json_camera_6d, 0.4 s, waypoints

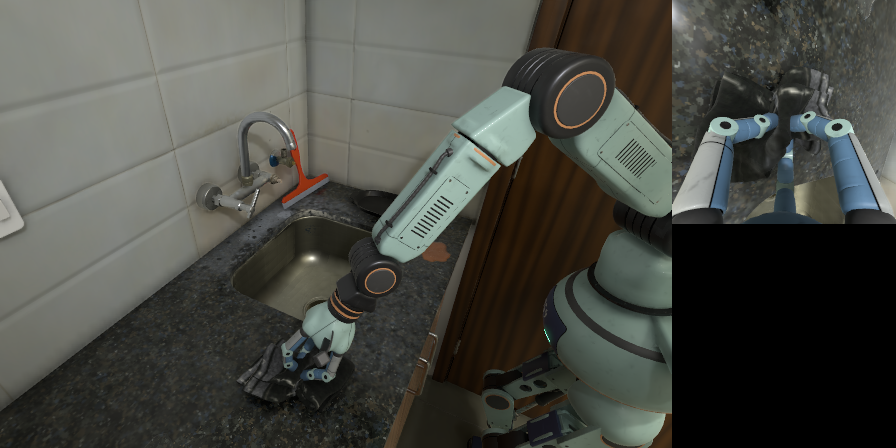R -67 264 680, -51 78 36, -66 -63 42, 11, tips 0 -15 143, 9 6 141, -11 9 143. Camera 1480, 2 -82 -57
{"arm": {"position": [-0.067, 0.264, 0.680], "rotation": [-0.554, 0.019, -0.832, -0.656, -0.625, 0.423], "gripper": 0.011, "thumb": [0.000, -0.015, 0.143], "index": [0.009, 0.006, 0.141], "middle": [-0.011, 0.009, 0.143]}}

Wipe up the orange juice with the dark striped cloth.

{"arm": {"position": [-0.038, 0.183, 0.662], "rotation": [-0.565, -0.002, -0.825, -0.626, -0.651, 0.430], "gripper": 0.014, "thumb": [0.000, 0.008, 0.130], "index": [-0.016, -0.009, 0.121], "middle": [0.017, -0.009, 0.119]}}
